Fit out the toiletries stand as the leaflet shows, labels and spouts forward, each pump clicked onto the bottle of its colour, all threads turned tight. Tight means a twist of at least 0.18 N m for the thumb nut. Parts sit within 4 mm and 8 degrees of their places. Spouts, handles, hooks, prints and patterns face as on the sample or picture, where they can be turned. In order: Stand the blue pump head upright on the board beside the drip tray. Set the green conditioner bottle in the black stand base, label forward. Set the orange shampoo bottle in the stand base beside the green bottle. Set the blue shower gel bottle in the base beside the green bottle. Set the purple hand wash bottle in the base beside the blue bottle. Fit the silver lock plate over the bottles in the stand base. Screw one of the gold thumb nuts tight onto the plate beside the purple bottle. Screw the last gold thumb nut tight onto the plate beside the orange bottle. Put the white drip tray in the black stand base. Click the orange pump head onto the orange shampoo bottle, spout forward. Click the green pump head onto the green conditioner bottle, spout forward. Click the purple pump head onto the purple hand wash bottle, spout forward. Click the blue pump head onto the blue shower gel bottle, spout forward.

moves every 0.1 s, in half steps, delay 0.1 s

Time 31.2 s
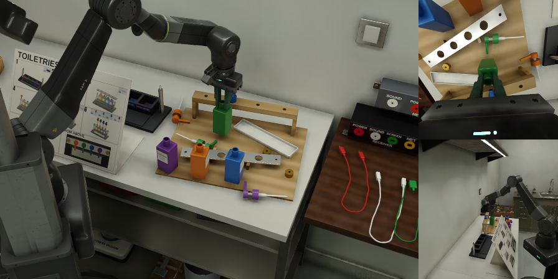C543 R513774593501600500414500551021e440666555

R454420507500460500500
R444448510500438500500
R433462512500428500500
R424466516500428500500
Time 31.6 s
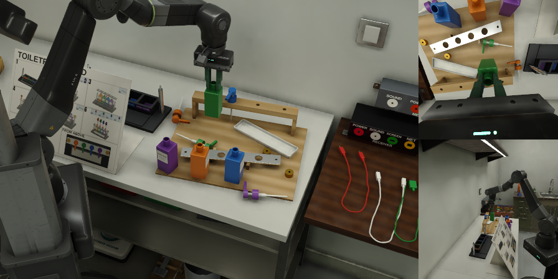C543 R503759595501600501402501518021e430657551

R414466523498428501500
R408468529498428501500
R419474531500424500500
R434480531500422500500
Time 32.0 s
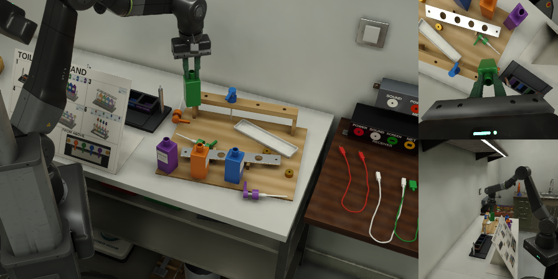C543 R485752600501600500407501464021e417651549

R439484532500424500500
R436486537500426500500
R433486541498428501500
R432486542498428501500
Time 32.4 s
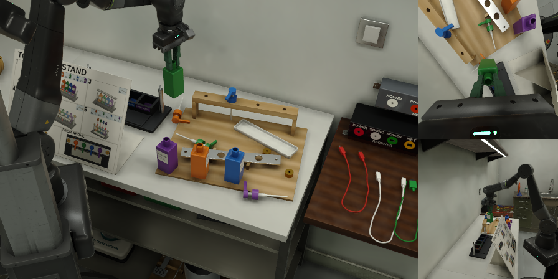C543 R471749608501600500441501419021e410649550

R430486543500428500500
R430486543501428502500
R430486543501428502500
R432486542500428500500
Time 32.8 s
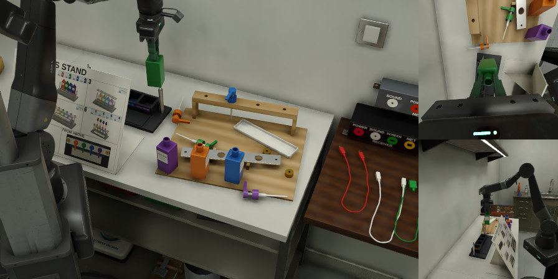C543 R456746618500600500492500400021e404648552

R433488541500428500500
R437490538500428500500
R443496534500428500500
R450500529500428500500
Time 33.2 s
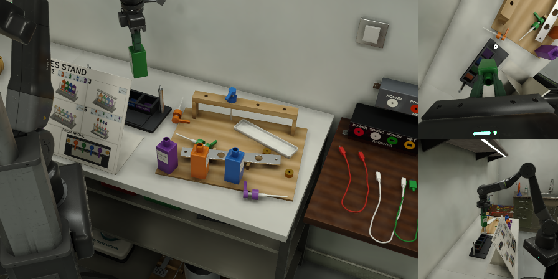C543 R442744627501600500545500411021e398648554

R458504524499428503500
R461508522499430503500
R460518523500442500500
R456532525502460499500
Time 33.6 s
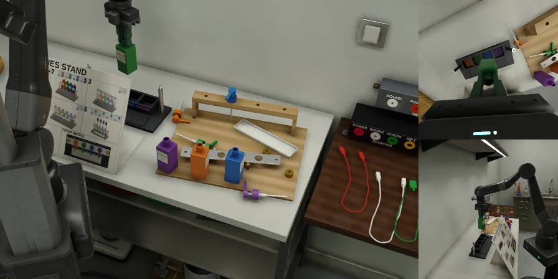C543 R433746633500600500584500446021e396649558

R455562526500480500500
R456588525500494500500
R471592518
R486576507
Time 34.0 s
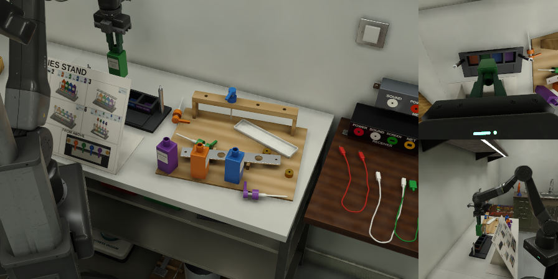C543 R424761639500600499591499458021e394654567

R496552498
R499532496
R499516498
R499508498
